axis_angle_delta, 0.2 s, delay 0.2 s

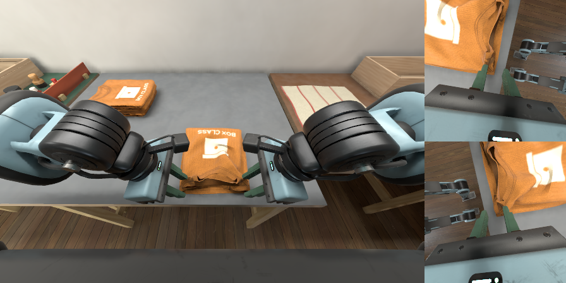R 350 -89 60, 6 37 -93, 100 0 7, 33. L 348 77 59, 4 -38 -92, -100 1 -5, 33. Base. Head 0 52. Camera 222 0 393, 62 0 -79, 0 -100 0

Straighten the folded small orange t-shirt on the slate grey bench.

right position: 0.2 0.0 2.8; rotation: -0.01 1.00 -0.04 1.4
left position: 0.2 0.0 2.8; rotation: 0.03 1.00 0.04 1.4
base: 0.0 0.0 0.0
head: 0.0 -0.1
